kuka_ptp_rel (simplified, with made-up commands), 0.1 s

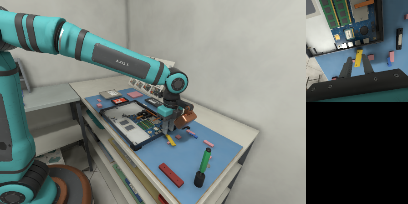R joints 19 4 106 0 70 60, 645 -202 62, 0 0 -100, 98 19 0, 29. Camera 328 -593 431, 46 78 -43, 87 -49 5

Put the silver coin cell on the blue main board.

PTP_REL {A1 1.84, A2 1.54, A3 -1.85, A4 0.01, A5 0.30, A6 -1.85}
